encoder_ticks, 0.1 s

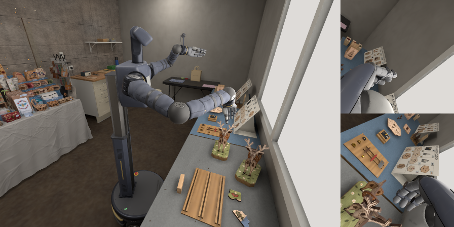R joints 77 43 -72 84 93 -61 -41, 631 -167 308, 21 -6 -98, 30 95 0, 42, tips 15 18 124, 21 75 125, 4 76 125, -13 75 122, -28 77 109. L joints 100 63 -60 135 34 -103 153, 515 291 668, 96 -25 -14, -25 -97 0, 96, tips 15 12 123, 21 -106 124, 4 -106 125, -13 -107 122, -28 -104 102. Torso joints 864. Base. Camera 300 -1036 744, -2 90 -43, 100 4 3
2926,2537,1226,2999,3103,1357,1582,42,15,18,124,21,75,125,4,76,125,-13,75,122,-28,77,109,3184,2769,1362,3580,2430,871,3793,96,15,12,123,21,-106,124,4,-106,125,-13,-107,122,-28,-104,102,864,0,0,2048

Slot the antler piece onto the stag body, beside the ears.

2923,2594,1240,3106,3082,1376,1574,42,15,18,125,21,75,125,4,75,125,-13,75,122,-28,77,109,3184,2768,1362,3580,2430,869,3793,96,15,12,123,21,-106,124,4,-106,125,-13,-107,122,-28,-104,102,864,0,0,2048
